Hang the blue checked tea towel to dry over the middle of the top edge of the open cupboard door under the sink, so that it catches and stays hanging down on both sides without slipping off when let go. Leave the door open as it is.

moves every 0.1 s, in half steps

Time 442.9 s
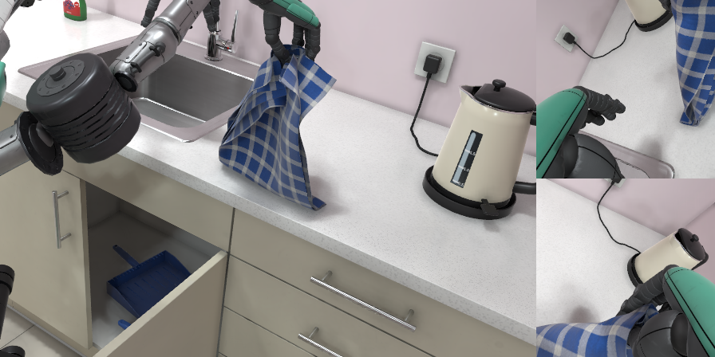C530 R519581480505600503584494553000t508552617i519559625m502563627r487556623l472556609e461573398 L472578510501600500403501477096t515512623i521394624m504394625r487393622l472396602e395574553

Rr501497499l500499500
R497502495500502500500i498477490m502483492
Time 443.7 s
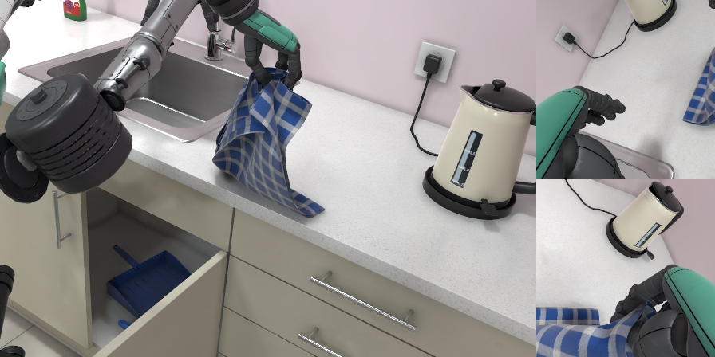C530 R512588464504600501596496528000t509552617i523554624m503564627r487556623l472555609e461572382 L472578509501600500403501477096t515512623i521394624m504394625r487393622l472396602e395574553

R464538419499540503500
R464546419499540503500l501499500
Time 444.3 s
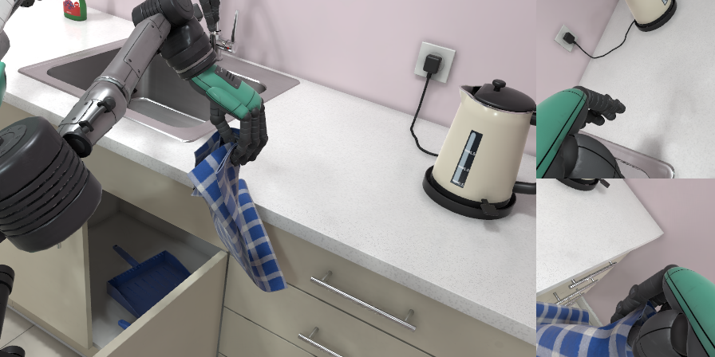C530 R501605440502600501599498487000t509553618i523555624m502564628r487555623l473554609e458575362 L472578510501600500403501477096t515512623i521394624m504394625r487393622l472396602e395574553

R470576437497540504500
R473582455497540504500
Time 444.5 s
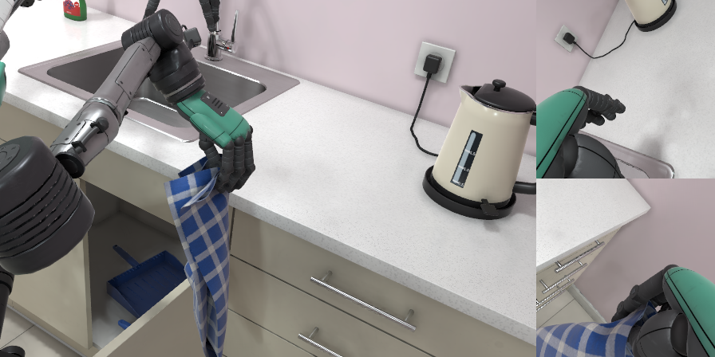C530 R499611435501600501597499476000t508553618i522555625m502564628r487555623l472554609e458578357 L472578509501600500403501477096t515512623i521394624m504394625r487393622l472396602e395574553

R479592479499540503500
R481602499499538503500e516512521
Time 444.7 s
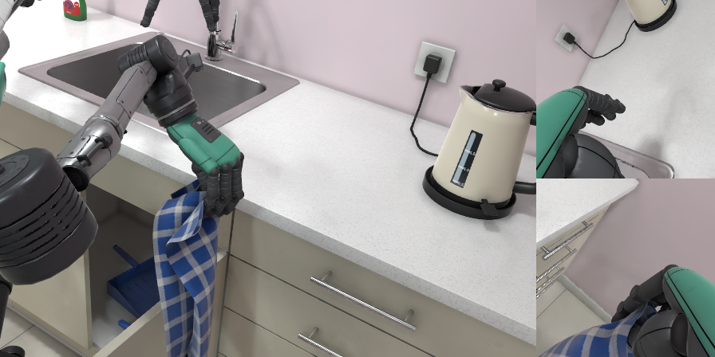C530 R496623432500600501592500460000t508553617i522555625m502564628r487555623l472554609e459580357 L472578509501600500403501477096t515512623i521394624m504394625r487393622l472396602e395574553

R475604514500530500500t512524485e513496536
R462596523499522498500e514494542
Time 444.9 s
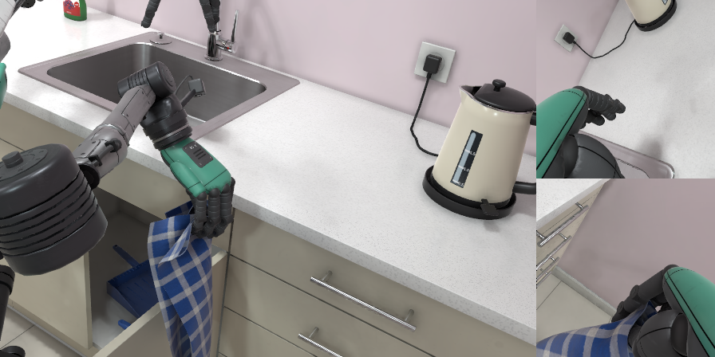C530 R494634433500600500587500451000t508553618i522554624m502564628r487555623l472554609e460580360 L472578510501600500403501477096t515512623i521394624m504394625r487393622l472396602e395574553

R442576536498512496500e517494555
R425560546498504496500e509478570
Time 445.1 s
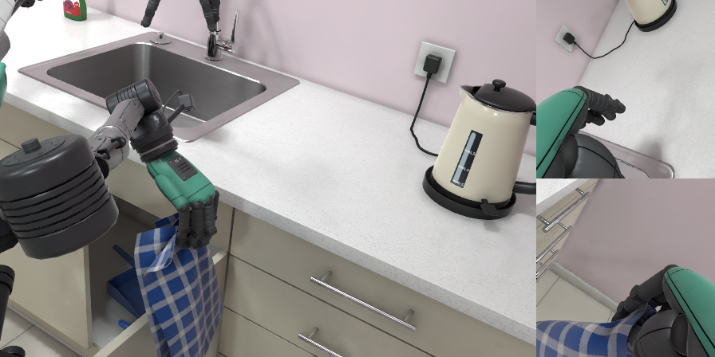C530 R487641437502600499585498448000t508553618i522554624m502564628r487555623l472554609e462580365 L472578509501600500403501477096t515512623i521394624m504394625r487393622l472396602e395574553

R415544554496500493500e502466583
R412534556494500489500e494456597
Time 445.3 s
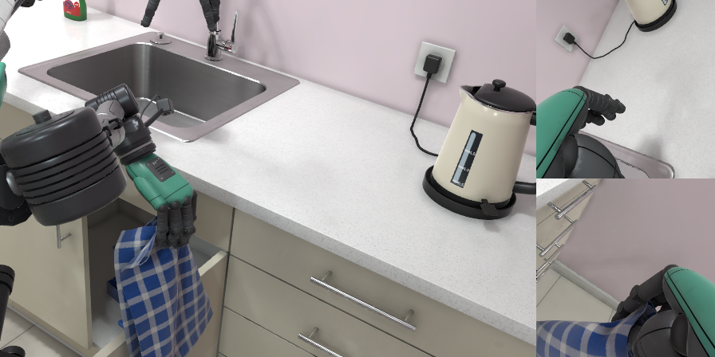C530 R479646442505600497585494448000t508553618i522554624m502564628r487555623l472554609e462576373 L472578509501600500403501477096t515512623i521394624m504394625r487393622l472396602e395574553

R413536553491500489500e499480606 L498500501
R418544550491500487500e504504610
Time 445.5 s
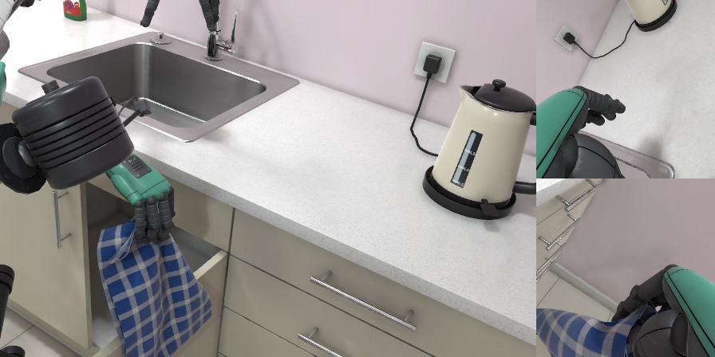C530 R471649447509599494585489448000t508553617i522554624m502564628r487555623l472554609e462573384 L472578510501600500403501477096t515512623i521394624m504394625r487393622l472396602e395574553

R427558545492500486500r501491496
R435568540492500486500
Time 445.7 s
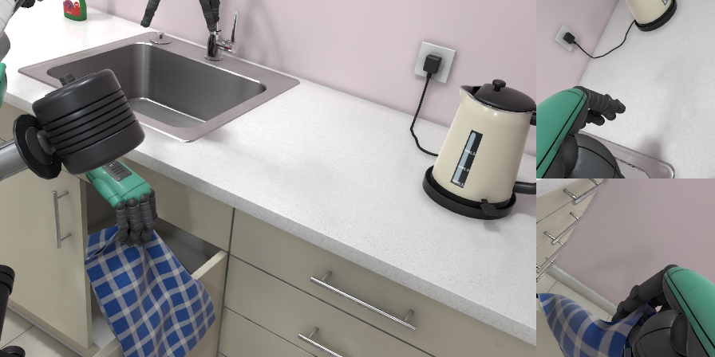C530 R464656452515598491584483449000t508553617i522555625m502564628r487554622l472554609e463575396 L472578510501600500403501477096t515512623i521394624m504394625r487393622l472396602e395574553

R447578532492500486500e497548607
R458584523492500486500e508578589
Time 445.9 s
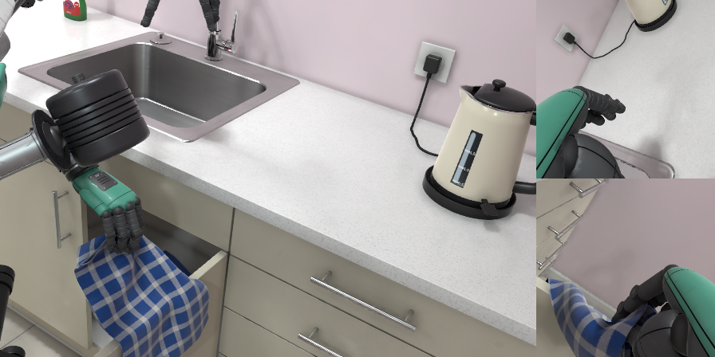C530 R459664454520597488583476449000t508553617i522555625m502564628r487553622l472554609e462580407 L472578510501600500403501477096t515512623i521394624m504394625r487393622l472396602e395574553

R474588514493500488500e518604561
R489590506494500489500e518612540
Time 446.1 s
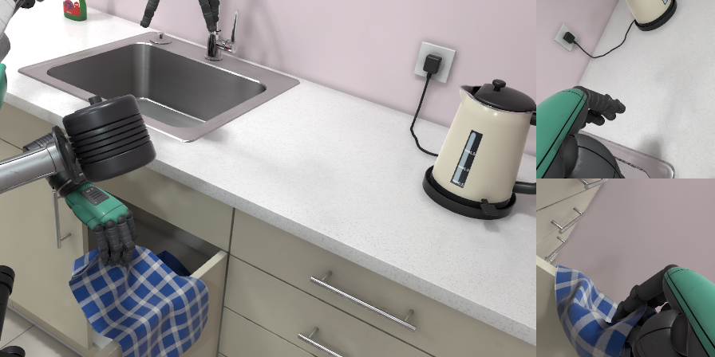C530 R457673456524596485582472450000t508553617i522555625m502564628r487552622l472554609e464590414 L472578510501600500403501477096t515512623i521394624m504394625r487393622l472396602e395575553

R502584499495500491500e513602520
R505584493496500493500e509594511
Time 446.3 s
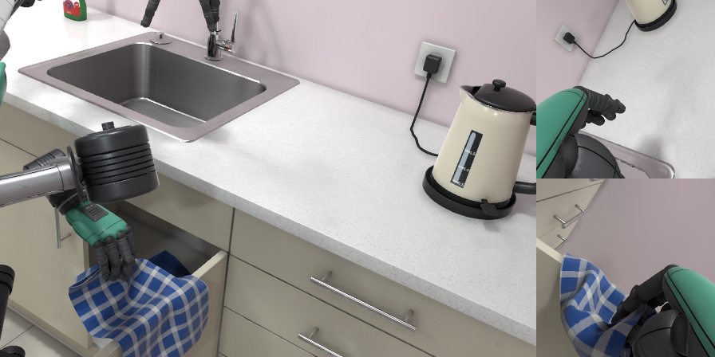C530 R458681455527595483581468451000t508553617i522555625m502564628r487552622l472554609e465600417 L472578510501600500403501477096t515512623i521394624m504394625r487393622l472396602e395574553

R511576491497500495500e507578501
R513570491e504566495
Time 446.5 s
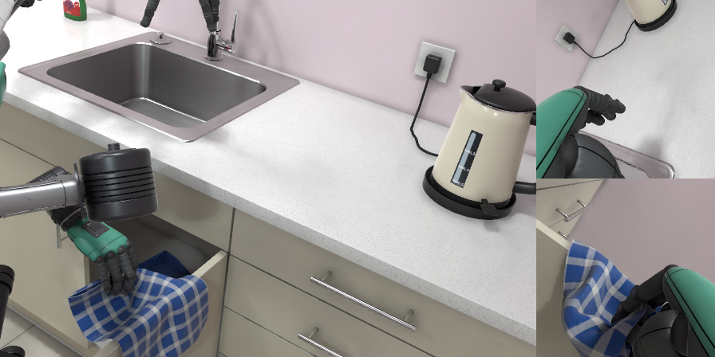C530 R459689455529594482580466451000t508553617i522555625m502564628r487552622l472554609e466609417 L472578510501600500403501477096t515512623i521394624m504394625r487393622l472396602e395574553

R513560491499500498500e502554492
R510546492e501542493
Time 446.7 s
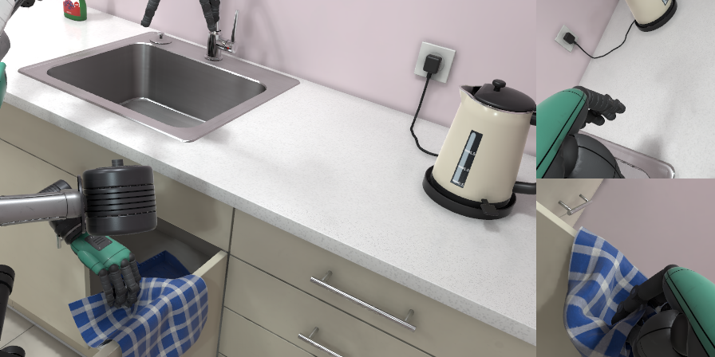C530 R460695454529594482580466451000t508553617i522555625m502564628r487552622l472554609e466614416 L472578510501600500403501477096t515512623i521394624m504394625r487393622l472396602e395574553

R504524495e500524496
R502508499
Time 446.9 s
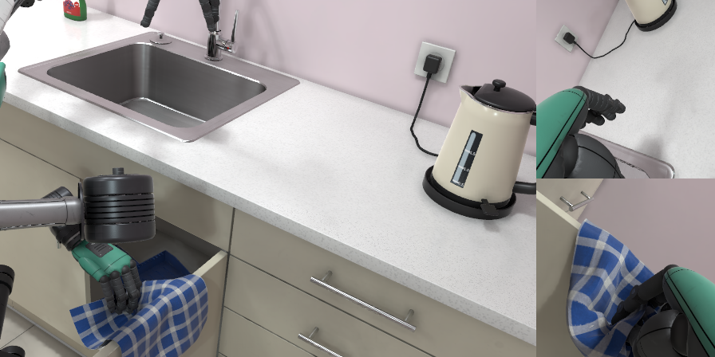C530 R461697453529594482580466451000t508553617i522555625m502564628r487552622l472554609e466618416 L472578510501600500403501477096t515512623i521394624m504394625r487393622l472396602e395574553

hold
hold
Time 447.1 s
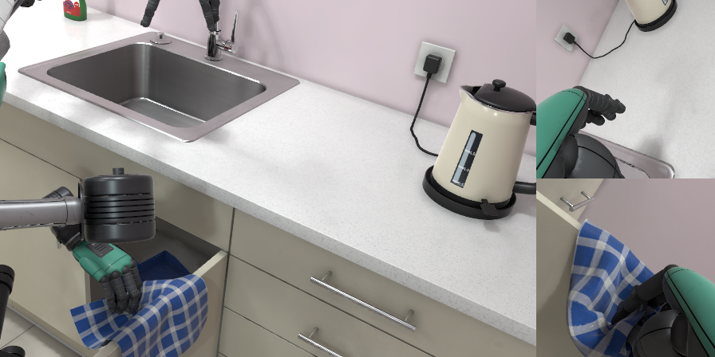C530 R461697453529594482580466451000t508553617i522555625m502564628r487552622l472554609e466618416 L472578510501600500403501477096t515512623i521394624m504394625r487393622l472396602e395574553

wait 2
Rt510512493i498488494m503487493r501500499l499505501
Rt508489503i499504499m502499496r500511500l499512501
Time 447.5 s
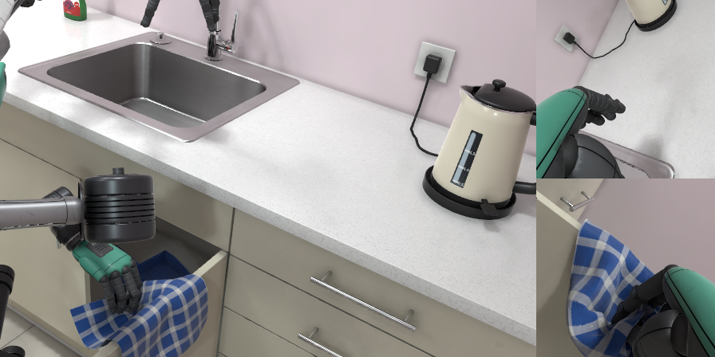C530 R461697454529594482580466451000t508553617i522555624m502564627r487554622l472556610e466617416 L472578510501600500403501477096t515512623i521394624m504394625r487393622l472396602e395574553

Rt507472507i499515501m502507498r500517500l500515500
Rt508467507i499518501m501508498r501513499
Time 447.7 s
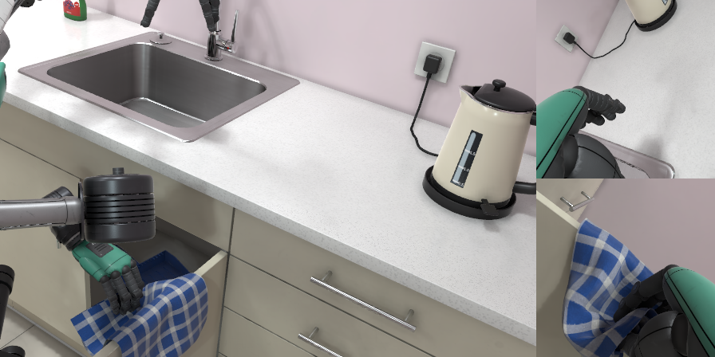C530 R461697454529594482580466451014t513536622i522563625m504567625r487565622l472566610e466617416 L472578510501600500403501477096t515512623i521394624m504394625r487393622l472396602e395574553

Rt507470505i498516501m501508500r501511499l501508499
Rt501489501i499506500m500503500r500505500l500506500
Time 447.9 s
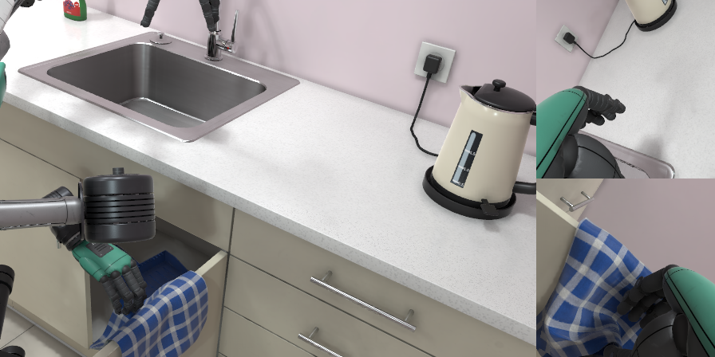C530 R461697454529594482580466451039t517519624i521573625m504572625r488571621l472571609e466617416 L472578510501600500403501477096t515512623i521394624m504394625r487393622l472396602e395574553

Rt499500500i500500501
R497496499t498502500i501500500m500501500r500503500l500505500
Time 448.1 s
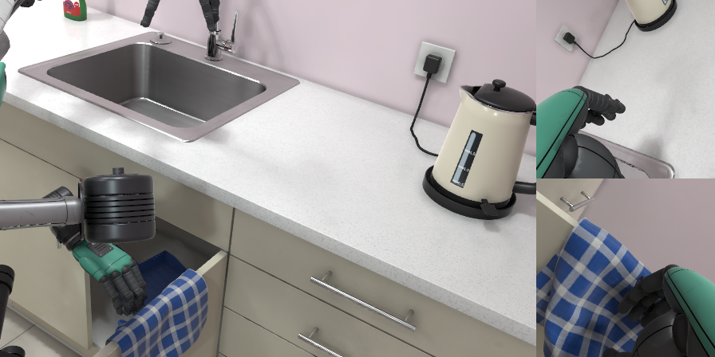C530 R461697454529594482580466451037t516520624i521573626m504572625r487572622l472573610e466617416 L472578510501600500403501477096t515512623i521394624m504394625r487393622l472396602e395574553

R489486506502500504500t499501500r500502500
R479472512504500507500t500498500i500502500m500502500r500503500l500503500
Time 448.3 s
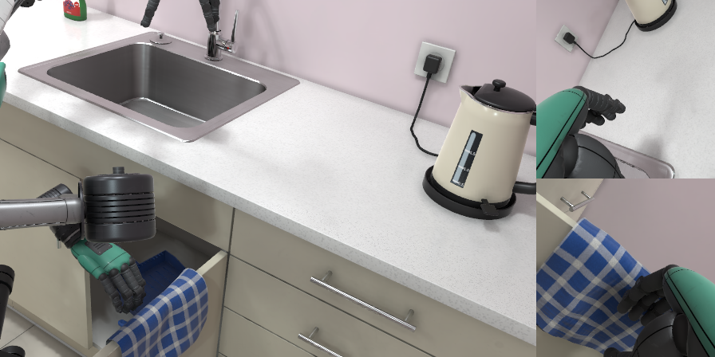C530 R459695454528595483581468451038t515520624i521573625m504573625r488574621l472576609e466617416 L472578510501600500403501477096t515512623i521394624m504394625r487393622l472396602e395574553

R474456514506500511500t500498500i500503500m500503500r500503500l500503500e501470502
R475442516509500511500t500498500e504458495
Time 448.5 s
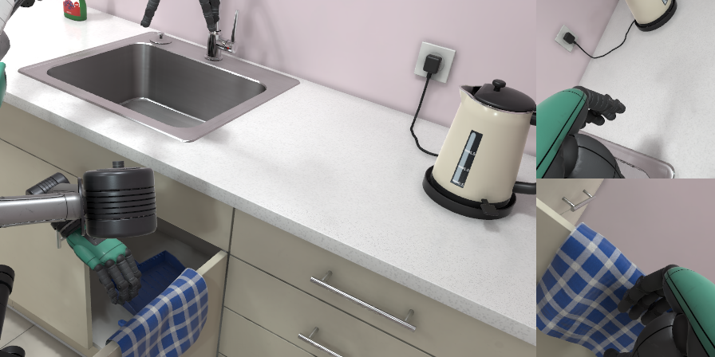C530 R456690456524596485582472450041t515519624i521575625m504575625r488576621l472578610e466615416 L472578510501600500403501477096t515512623i521394624m504394625r487393622l472396602e395574553

R480428513509500513500e508452482
R488418507509500516500e510438472
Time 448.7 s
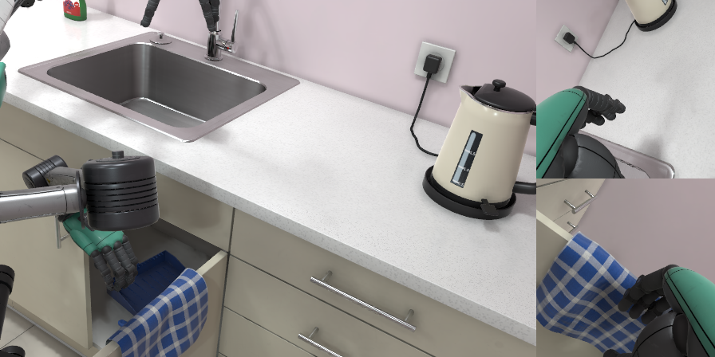C530 R454683457520597488583477449043t515518624i521576625m504576625r488577621l472578609e467610414 L472578510501600500403501477096t515512623i521394624m504394625r487393622l472396602e395574553

R496410502510500518500e501408470
R500404500510500518500e491382466
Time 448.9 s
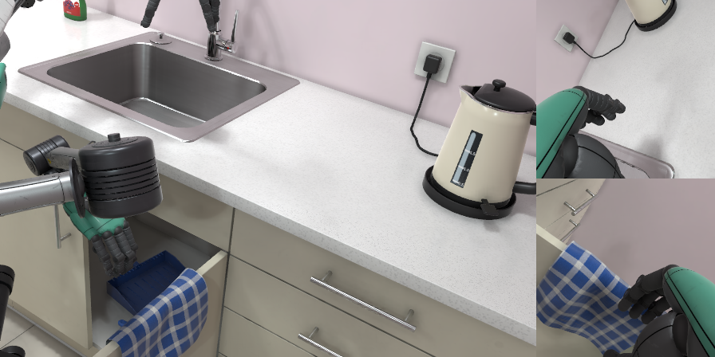C530 R454674458514599492584484449043t515518624i521576625m504576625r488577621l472578609e468602411 L472578510501600500403501477096t515512623i521394624m504394625r487393622l472396602e395574553

R504398500509500516500e481370458
R507396496508500514500e470376450
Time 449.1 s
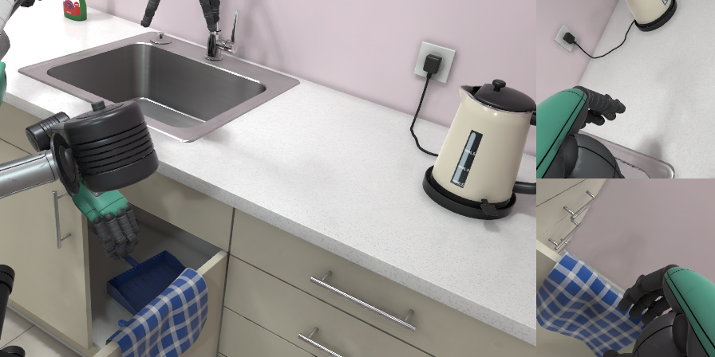C530 R454664457509600495585490448043t515518624i521576625m504576625r488577621l472579609e466588407 L472578510501600500403501477096t515512623i521394624m504394625r487393622l472396602e395574553

R511398494507500512500e469398444
R510406492507500512500e480438443
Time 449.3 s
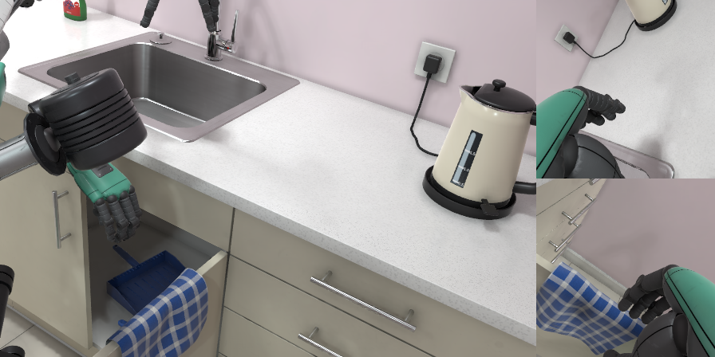C530 R455654457505600498585495448043t515518624i521576625m504576625r488577621l472579609e463577402 L472578510501600500403501477096t515512623i521394624m504394625r487393622l472396602e395574553

R509422495505500509500e491466450
R507442496504500507500e494480464
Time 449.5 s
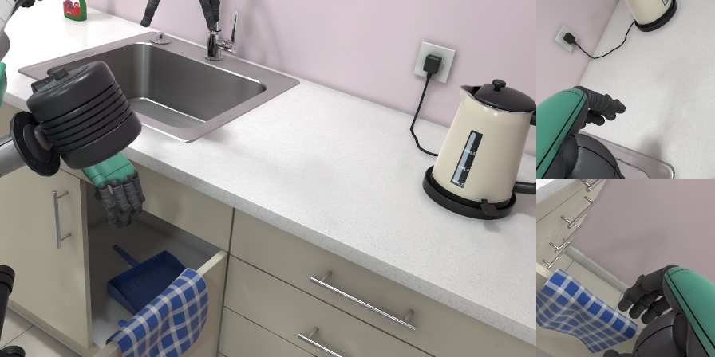C530 R455646457501600500585499448043t515518624i521576625m504576625r488577621l472579609e461573396 L472578509501600500403501477096t515512623i521394624m504394625r487393622l472396602e395574553

R504470498e498492483
R502488499
